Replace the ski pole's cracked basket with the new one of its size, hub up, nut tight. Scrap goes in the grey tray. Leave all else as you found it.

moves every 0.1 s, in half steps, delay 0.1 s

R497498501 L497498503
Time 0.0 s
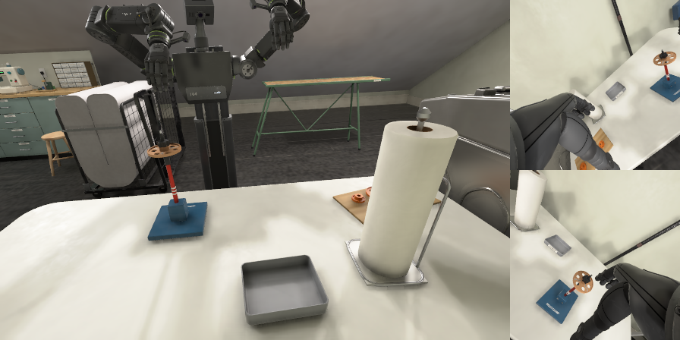C527 R435520439500600500510500401081t513490603i518589604m503590605r489590602l476588586e366473501 L520496468500600500489500599081t513510603i518411604m503410605r489410602l476412586e548466560

hold
Ri501500500r500491501l500498501
R499500504m501500500r500464495l502480506
Ri502500500m502500500r502446473l505455497
Rr502455456l506448474
Rl504466460
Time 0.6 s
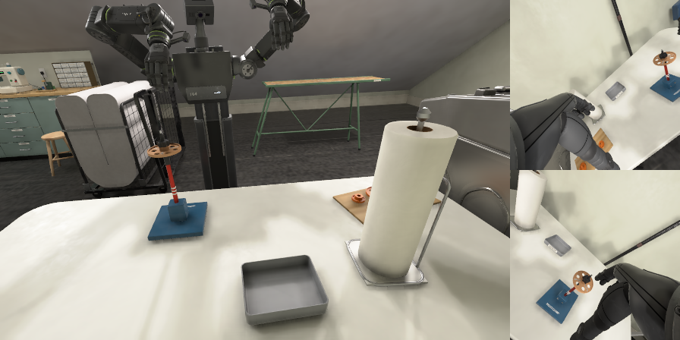C527 R435520439500600500510500401081t513490603i519589604m504590605r489555597l478567591e366473501 L520496469500600500489500599081t513510603i518411604m503410605r489410602l476412586e548466560

Rr501496480l502488467
Rl500499487
Rr500501496l500500496
Rr500501496l500501498 B502500500
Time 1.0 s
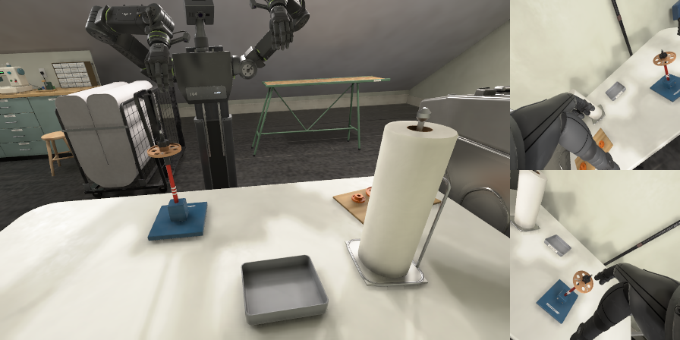C527 R435520439500600500510500401081t513489603i520589604m505590605r492533559l482532552e366473501 L520496469500600500489500599081t513510603i518411604m503410605r489410602l476412586e548466560

Rl500501498 B509501499
Rr500500499 B517502498
L500502494 B526503497
B534503496
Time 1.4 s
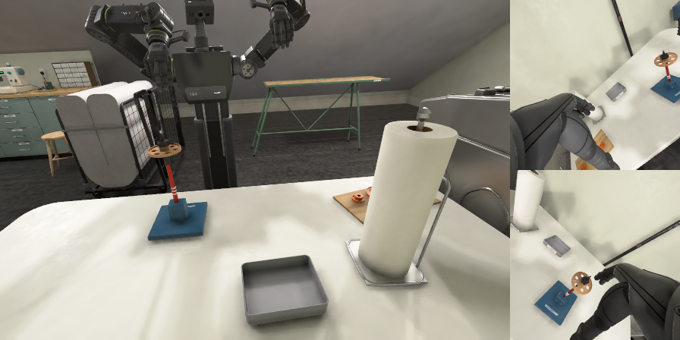C527 R435519436500600500510500401081t513489603i520589604m505590605r492534555l482533550e367473497 L520496466500600500490500599081t513510603i518411604m503410605r489410602l476412586e549465556

B541504495
B546505494
B550505493
B553505493
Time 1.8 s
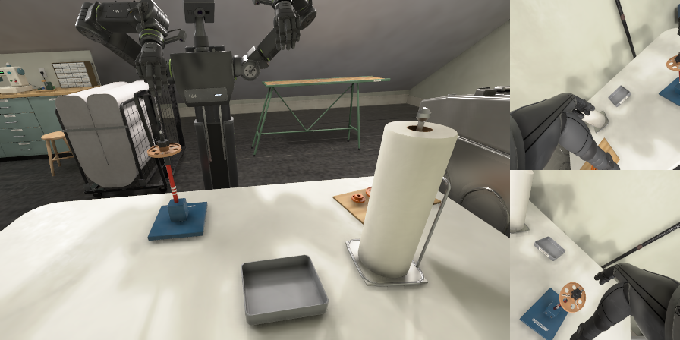C527 R437520419500600500509500400081t513489603i520589604m505590605r492534556l482533550e369473482 L522496447500600500491500600081t513510603i518411604m503410605r489410602l476412586e552466537

B554506494
R498498501 B554506494
B553505493
B551505493
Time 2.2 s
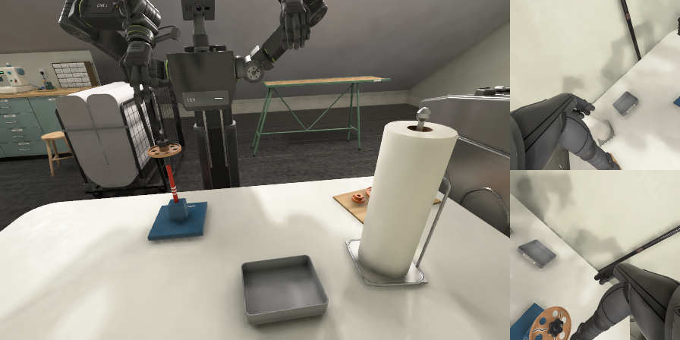C527 R438520396500600500507500400081t513489603i520589604m505590605r492534556l482533550e372473460 L524496422500600500493500600081t513510603i518411604m503410605r489410602l476412586e556466513

B546505494
B540504495
B534503496
B527503497
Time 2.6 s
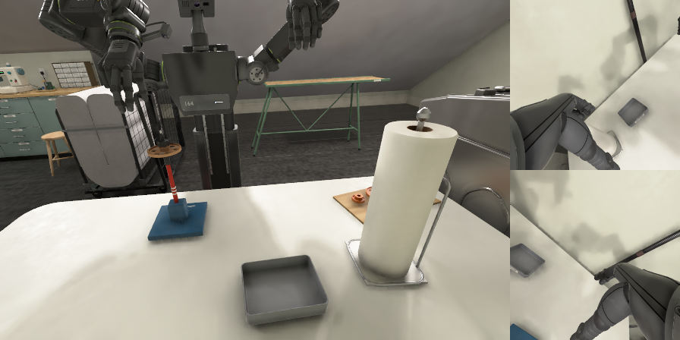C527 R439520376500600501505501400081t513489603i520589604m505590605r492534556l482533550e373473442 L525497400500600500495499600081t513510603i518411604m503410605r489410602l476412586e558466491

B518502498
B509501499
hold
hold
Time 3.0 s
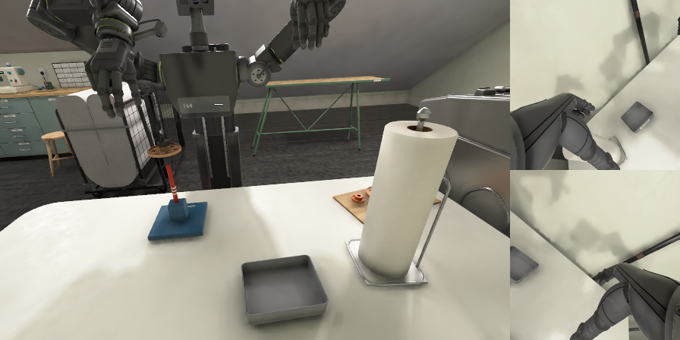C527 R439520367500600501504501400081t513489603i520589604m505590605r492534556l482533550e374473434 L526497391500600501496499600081t513510603i518411604m503410605r489410602l476412586e560466482

hold
hold
hold
hold
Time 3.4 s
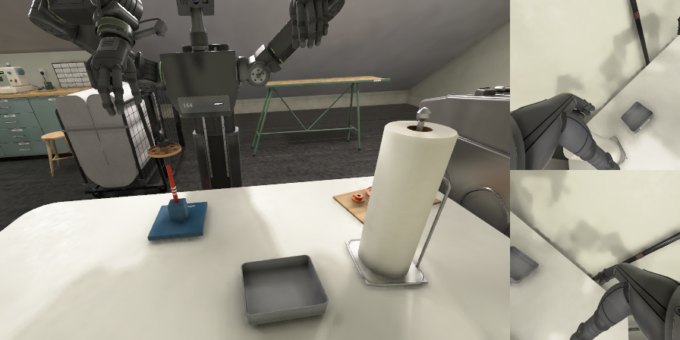C527 R439519368500600500504500400081t513489603i520589604m505590605r492534556l482533550e374473434 L525496392500600500496500600081t513510603i518411604m503410605r489410602l476412586e559466482

hold
hold
hold
hold
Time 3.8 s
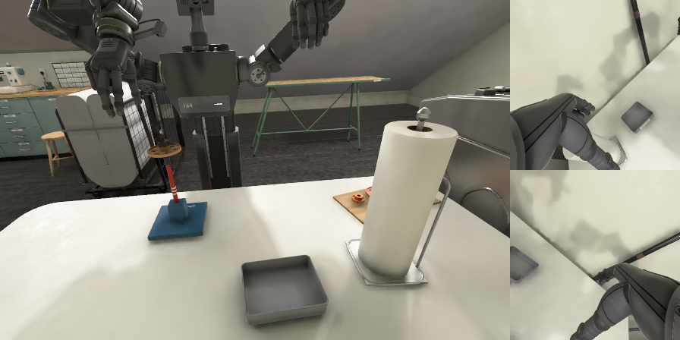C527 R439519368500600500504500400081t513489603i520589604m505590605r492534556l482533550e374473434 L525496392500600500496500600081t513510603i518411604m503410605r489410602l476412586e559466482

R498502506500504500500i500499500
R495510526500522500500t500506501i500491501m500494500
R495518552500544500500t500511501i500486501m500488500e518466519
R493526575500562500500t500511501i500486501m500488500e540438535
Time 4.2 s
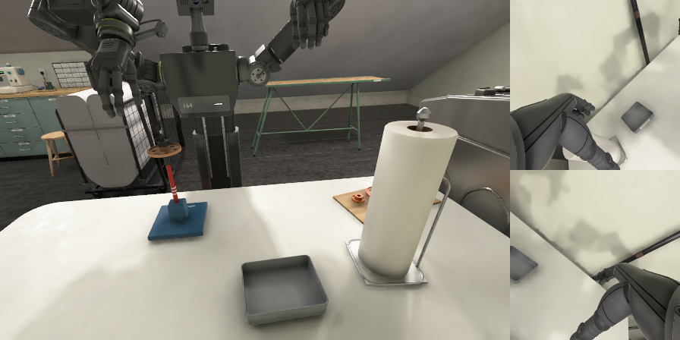C527 R439520369500600500501500400081t513490604i520586605m505589605r492534556l482533550e374472434 L525496392500600500496500600081t513510603i518411604m503410605r489410602l476412586e559466482

R492532587500574500500t500512500i500495500m500488500e558426546
R488534592500580500500t500505500i500496500m500495500e576424551
R486536592500582500500t500505500m500495500e578438543
R486536592499582502500t500511500i500494500m500495500r500500499l501500499e576452534
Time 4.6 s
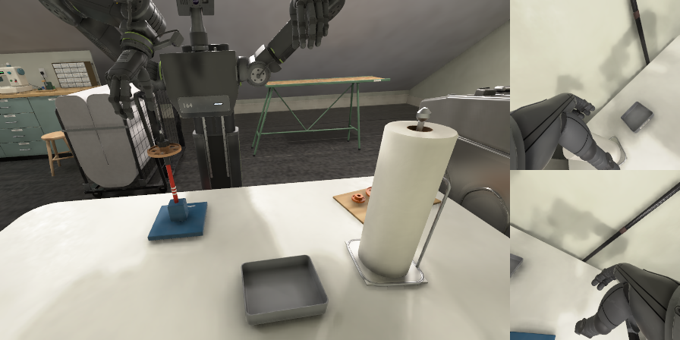C527 R438525381501600500465500406058t513504604i520574606m505574605r492534556l482533550e382462441 L525496392500600500496500600081t513510603i518411604m503410605r489410602l476412586e559466482

R486536592501582502500t500502500i500499500m500498500r500500499l501500500e582460536
R487534590501578502500t500510500i500495500m500495500l500500499e577468530
R489530582501572502500t500497500i500502500m500501500r500500501l500500501e564480523
R490522563499556502500t500497500e545490512
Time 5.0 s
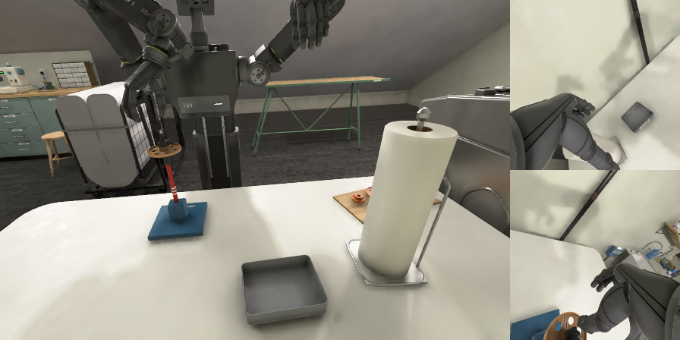C527 R437531395501600500428500431048t513510605i520570606m505571605r492534555l482533550e394454447 L526496392500600500496500600081t513510603i518411604m503410605r489410602l476412586e559466481

R493516544502538501500e528498505
R494510523502522501500i500501500e515500500
R497504512l500500499
hold
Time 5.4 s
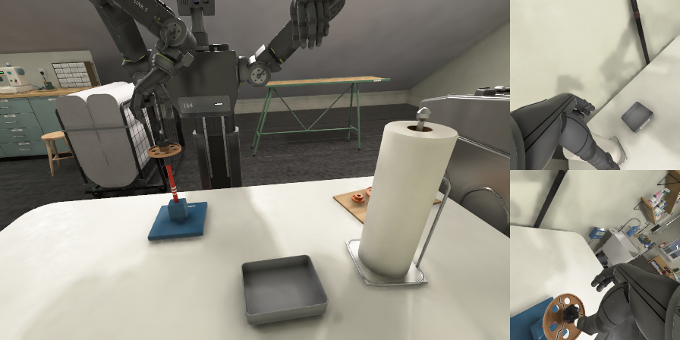C527 R436534404500600500413500451052t513508605i520572606m505571605r492534556l482533551e399453449 L526496392500600500496500600081t513510603i518411604m503410605r489410602l476412586e559466481

hold
hold
R497500503
R497504503t500502500i500498500m500497500
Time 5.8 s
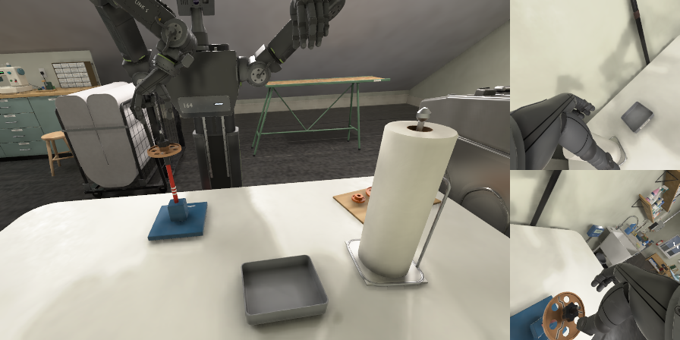C527 R436534404500600500412500453052t513507605i520572606m505572605r492534556l482533550e400453449 L526496392500600500496500600081t513510603i518411604m503410605r489410602l476412586e559466481

R498528506501502498500t500504500i500496500m500495500
R500554506i500496500m500495500
R500574506t500504500i500496500m500495500
R501578504t500501500i500499500m500499500
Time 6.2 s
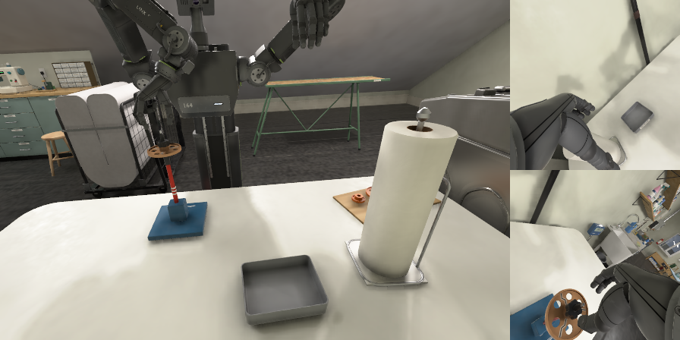C527 R436540404500600500411500454045t513511605i520568606m505567605r492534556l482533550e401454447 L525496392500600500496500600081t513510603i518411604m503410605r489410602l476412586e559466481

R499568504t501512498i500494499m500494498r500500498
R497554503t500501500i500498500m500499500r500500499
R497534503t500509499i500495499m500495499
Rt499497501i500501500m500502501
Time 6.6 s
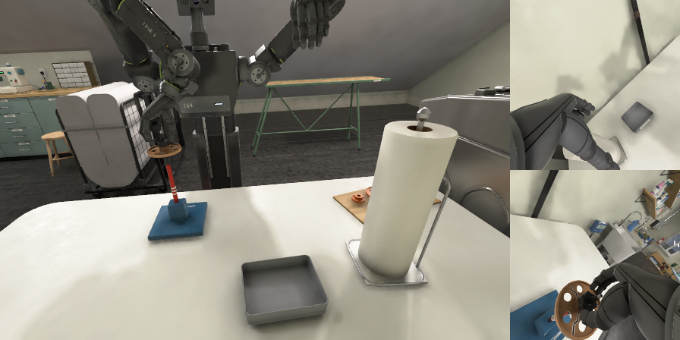C527 R436551405500600501411500454035t513517604i520564605m505563605r492534555l482533550e404458442 L526496392500600500496500600081t513510603i518411604m503410605r489410602l476412586e559466481

hold
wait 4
R497498503
hold
R497498505
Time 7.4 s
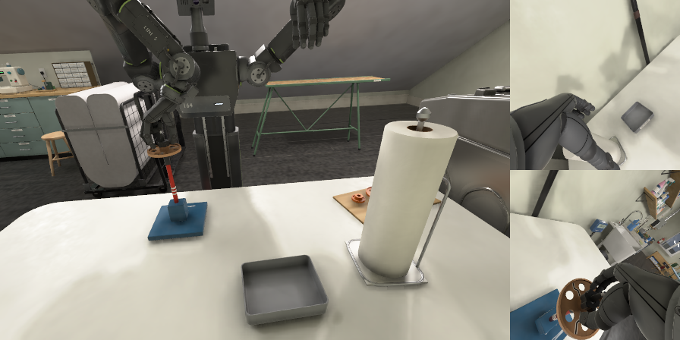C527 R436552405500600500411500454038t512515605i520565605m505565605r492534555l482533550e405459441 L526496392500600500496500600081t513510603i518411604m503410605r489410602l476412586e559466481

hold
hold
R498498501
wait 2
R498500501498498499500t500506500i500496500m500495500
R498500499498496501500
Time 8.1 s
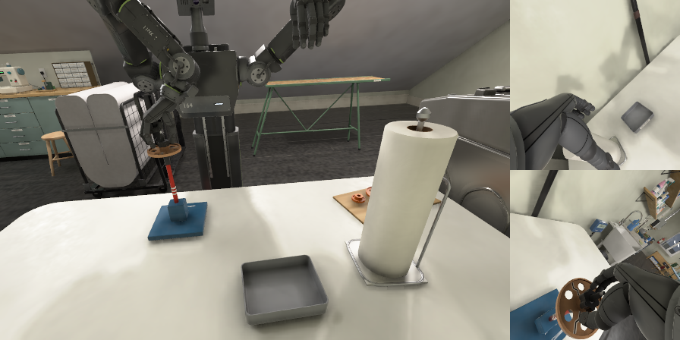C527 R436552405500600500411500454038t512515605i520565605m505565605r492534555l482533550e405459441 L526496392500600500496500600081t513510603i518411604m503410605r489410602l476412586e559466481

R498500499498492501500t500506500i500496500m500495500
R498498499500490500500t500506500i500496500m500495500e503496505
R498498499500490500500t500501499i500496500m500495500e501496504
R496498501500490500500i500496500m500495500
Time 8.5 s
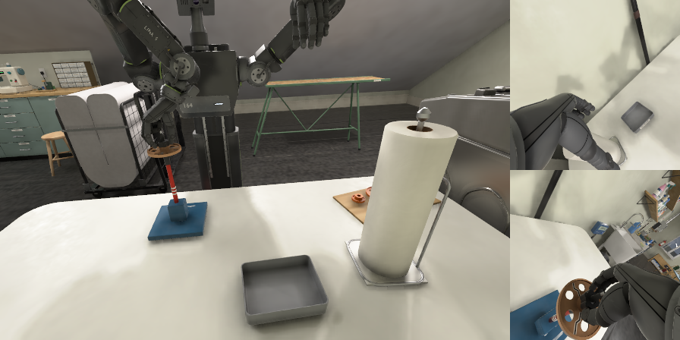C527 R436552405500600500413500451027t512520605i520560605m505559605r492534555l482533550e405459442 L526496392500600500496500600081t513510603i518411604m503410605r489410602l476412586e559466481

R496500501500492500500i500496500m500500499
R498500501500488500500t500501500i500496500
R498498501500466500500t500504500i500499500m500497499
R499498502500440500500t501512498i499496499m500493499r500500499l500500499e446502494
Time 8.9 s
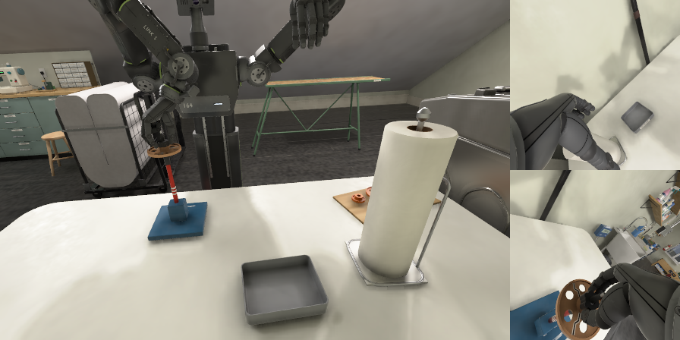C527 R436552404500600500416500446026t513518604i520556605m505557605r492534555l482533550e405458442 L525496392500600500496500600081t513510603i518411604m503410605r489410602l476412586e559465481

R497498503501402498500t501520494i499492497m500489497r500500497l501500498e394516485
R497500503501372498500t500516496i499493498m500492498e358530484
R497500503501352498500t500516496i499492498m500491497l501501498e323556483
R499498504499344498500t500518495i499492498m499490496r500500498l501500498e301590487
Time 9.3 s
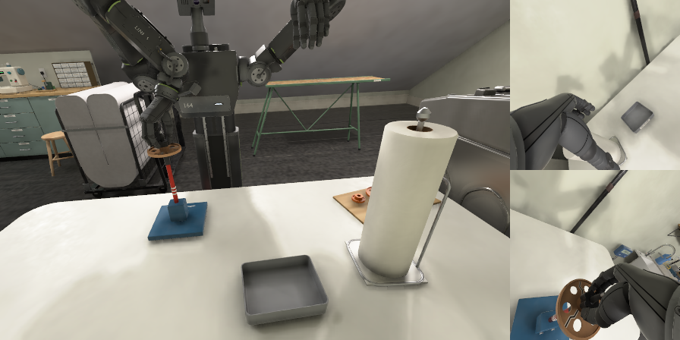C527 R436552404500600501448500415023t514521604i520556605m506556605r492534553l482533548e392460441 L526496392500600500496500600081t513510603i518411604m503410605r489410602l476412586e559466481

R498498506499342498500t500520493i499490497m499489495r500500498e300612498
R497498505499342498500t500519494r500500498l500500498e327612515
R497500505499352498500r500500498l500500498
R497498505497362497500t499517495r500500498e411568522
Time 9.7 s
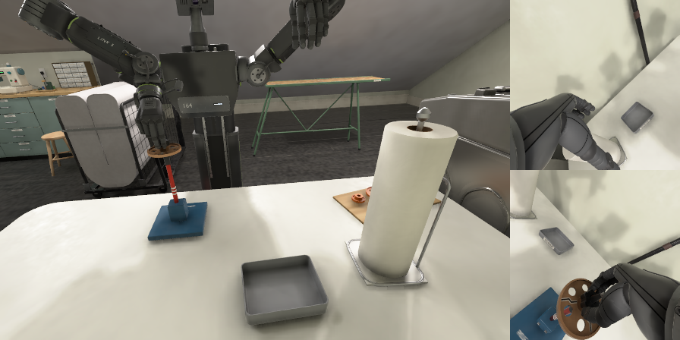C527 R436552404499600502532502405022t514523604i519557605m505557605r492533551l483533546e362474440 L525496392500600500496500600081t513510603i518411604m503410605r489410602l476412586e559466482

R497498503497370495500e431588505
R497498503497374495500e446620484
R495498503499372496500i499488497m500486495r500501499l500501499
R493498502501362496500
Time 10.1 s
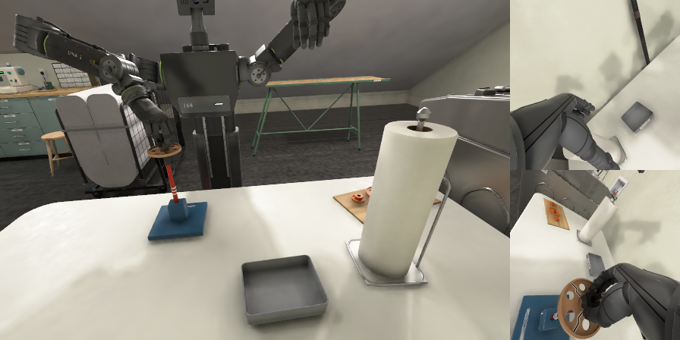C527 R436552404498600500588502453022t511523604i520558605m505558605r492533549l482533544e349487441 L526496392500600500496500600081t513510603i518411604m503410605r489410602l476412586e560466482

R495498503503352497500
R495498505505344497500e565558432
R495498505505342495500t502515495r499501499l500501499e589528430
R495498505505364495500e592496441
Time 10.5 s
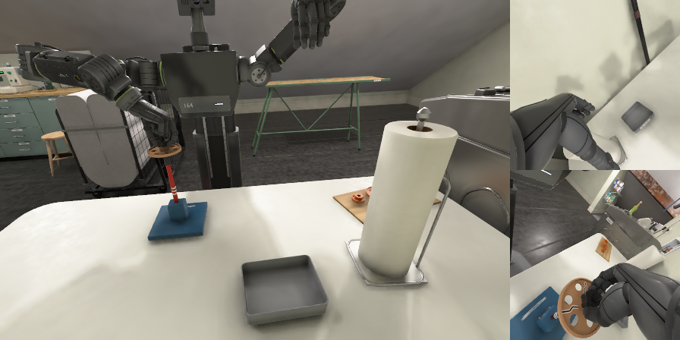C527 R436552404498600499596503528022t511524604i520558605m505558605r492534548l482534544e352502433 L526496392500600500496500600081t513510603i518411604m503410605r489410602l476412586e559466482

R495498505503394497500e587458459
R495498505502434499500e561452479
hold
Rt505516495r500501499
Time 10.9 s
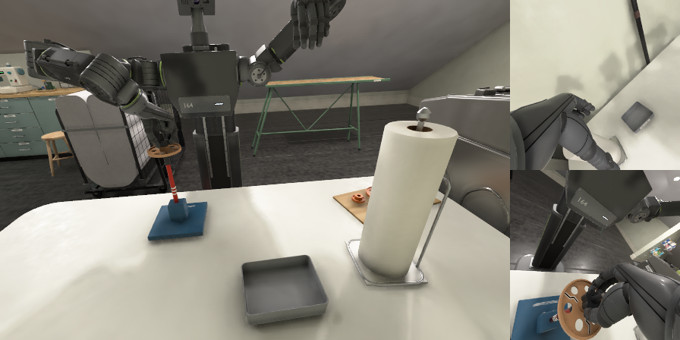C527 R436552404500600500559500581022t510523604i520557605m504558605r491535547l482535543e364499426 L526496392500600500496500600081t513510603i518411604m503410605r489410602l476412586e559465482

hold
hold
Rt506517495
Rt503510498i499494499m500492498
R493498502500504500500t500501500i500499500m500499500
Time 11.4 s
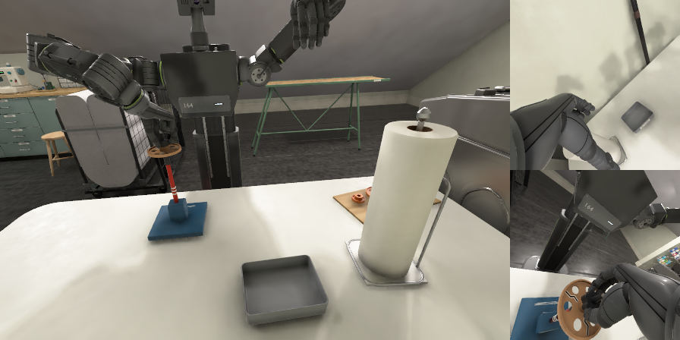C527 R436552404500600500555500584022t510523604i520556605m504557605r491536547l482535543e366497426 L526496392500600500496500600081t513510603i518411604m503410605r489410602l476412586e559465482

R493498502500506500500t500499500i500501500m500501500
R495500503500508500500t500499500i500501500m500501500
R498500501500520500500t501498500i500502500m500501500
R499500502500540500500t501497500i500502500m500501500e478490515
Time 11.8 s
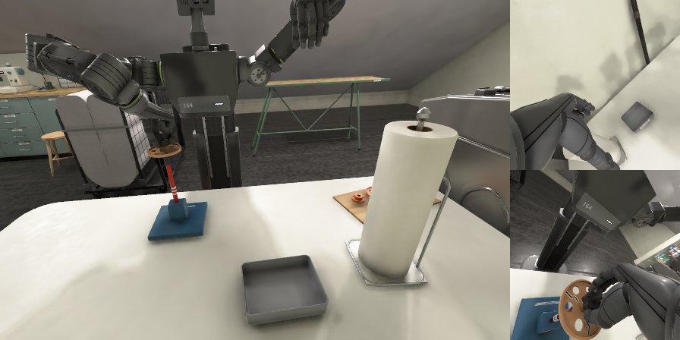C527 R436552404500600500557500582026t509521604i520559606m504560606r491536547l482535543e366497426 L525496392500600500496500600081t513510603i518411604m503410605r489410602l476412586e559465482

R499500502500572500500t502493500i500507500m500505499r500500501l500499501
R497498503500606500500t503494500i500505500m501506499r500498505l500498505e436474547
R497498503500632500500m501504499r500499504l500499504
R497496503501648498500m501501500
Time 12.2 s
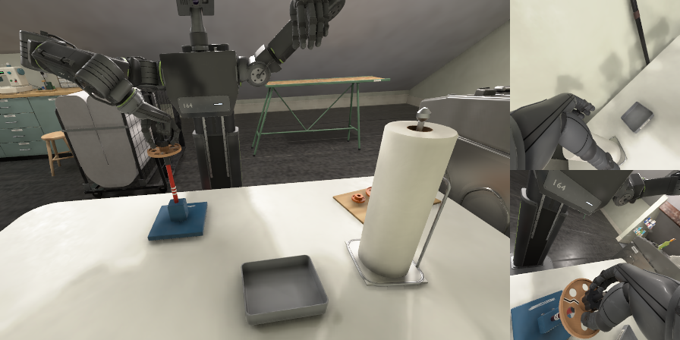C527 R436552404499600500586501552038t511515604i520564606m505565605r491534549l482533545e360495430 L525496392500600500496500600081t513510603i518411604m503410605r489410602l476412586e559466482

R499496504501642496500r500500502l500500501
R501494504500622494500m500499500l500500501
R503494505499600496500
R503496505499588498500r500500502l501500501
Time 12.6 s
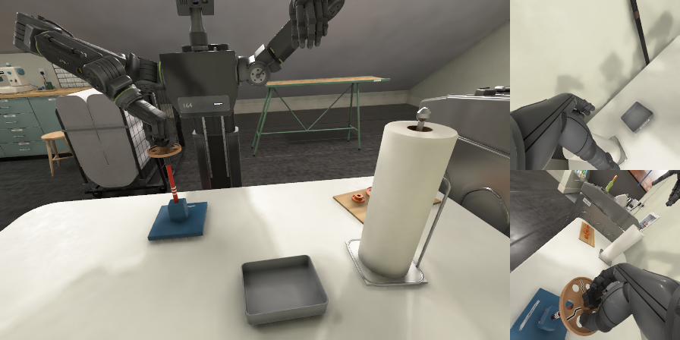C527 R435552404499600500598501479039t512514604i520565606m505565605r492534552l481533547e352484440 L525496392500600500496500600081t513510603i518411604m503410605r489410602l476412586e559466482

R501496504501580498500l501500501e579384539
R498498506501576498500l500500501e559424526
R498498506501574498500r500500502l500500501e517482505
R498498501498572499500l500500501e491522485
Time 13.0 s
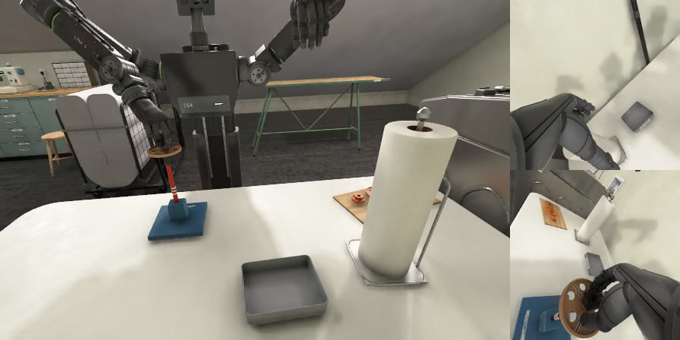C527 R436552405499600501579501438038t512514604i520565606m505565605r492534554l482533548e362466447 L526496392500600500496500600081t513510603i518411604m503410605r489410602l476412586e559465481

R499496498498580499500e481548468
R499496496496604499500e502550451
R501496498498630499500
R502496501496646499500e602488450
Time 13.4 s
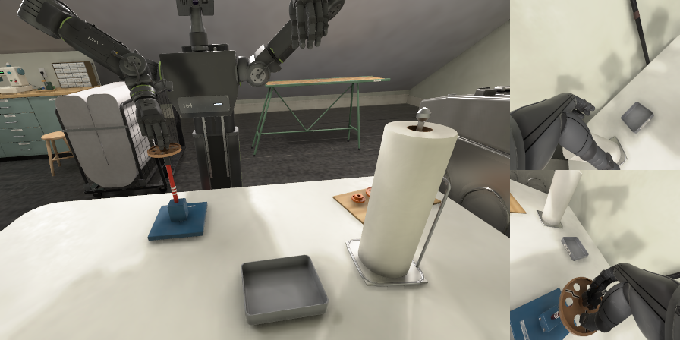C527 R435552405499600502541502409038t512514604i520565606m505565605r492534555l482533549e361471443 L525496392500600500496500600081t513510603i518411604m503410605r489410602l476412586e559466481

R503496503496652499500e647456468
R501498504498654501500e679432495
R499498504497656503500e678442505
R497498503499658504500e668460513
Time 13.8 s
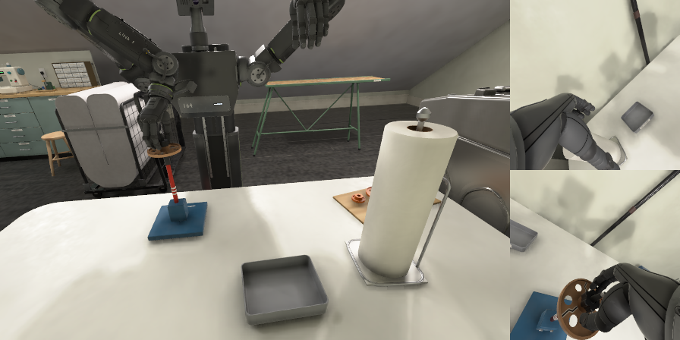C527 R436552404501600501459501409038t512514604i520565606m505565605r492534555l482533549e380466437 L525496392500600500496500600081t513510603i518411604m503410605r489410602l476412586e559466481

R499498504499648504500e649478516
R499498504499622502500
R501498504498588499500
R501498502500552500500
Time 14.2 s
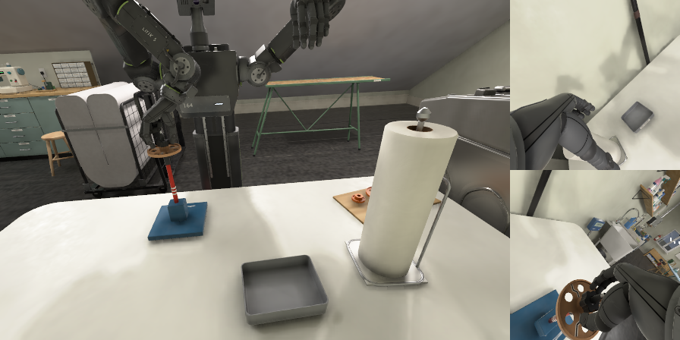C527 R436552404500600500407500464038t512514604i520565606m505565605r492534555l482533549e404461439 L526496392500600500496500600081t513510603i518411604m503410605r489410602l476412586e559465481

hold
hold
hold
hold
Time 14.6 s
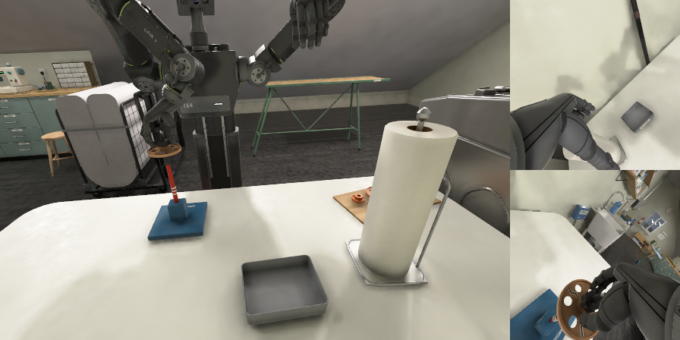C527 R436552404500600500402500479038t512514604i520565606m505565605r492534555l482533549e407462439 L525496392500600500496500600081t513510603i518411604m503410605r489410602l476412586e559465481

R497500503498498499500t500504500i500495499m500496500l501499501
R497500503498494499500m500495500e505496505
R498498501500492500500t500505500i500495500m500495500
R498498501500490500500t500504500i500496500m500495500
R498498501500490500500t500503500i500496500m500495500
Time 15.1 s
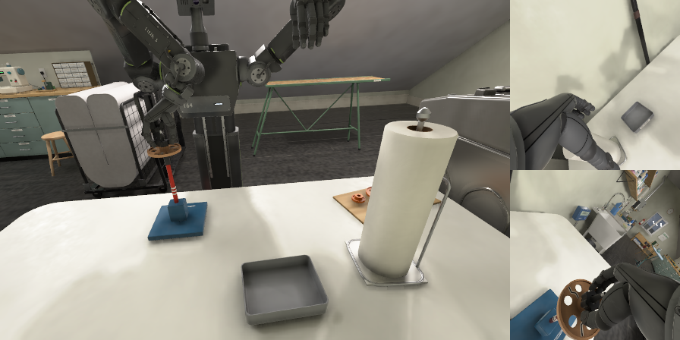C527 R436552404500600499403500477030t512517604i520560605m505560605r492534555l482533550e408461439 L526496392500600500496500600081t513510603i518411604m503410605r489410602l476412586e559466481

R497500503500490500500t500499500i500500501m500495500
R497500503500492500500i499500500m500499500
R499500502500488500500t500506499i500497499m500498499l500500499
R499498502500466500500t501513497i499494498m500496498r500500497l500500498
